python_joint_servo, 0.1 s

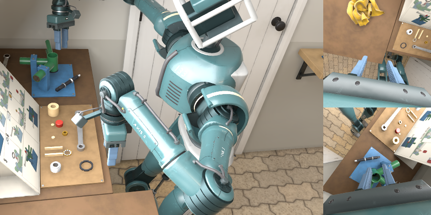R joints 98 73 -92 91 -70 90 -122, 450 -377 186, 0 32 -95, 63 74 25, 30. L joints 112 66 -82 117 112 -110 57, 356 280 294, 0 0 -100, 1 -100 0, 56. Torso joints 419. Base. Camera 496 950 1040, -27 -72 -64, -96 22 16
right.servo_j([1.719, 1.272, -1.607, 1.590, -1.214, 1.564, -2.129])
right.gripper.move(0.030)
left.servo_j([1.952, 1.145, -1.433, 2.050, 1.951, -1.914, 0.992])
left.gripper.move(0.056)
torso.move(0.419)
base.move(0.000, 0.000, 0.000)

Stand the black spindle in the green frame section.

right.servo_j([1.594, 1.425, -1.628, 1.661, -1.110, 1.339, -1.868])
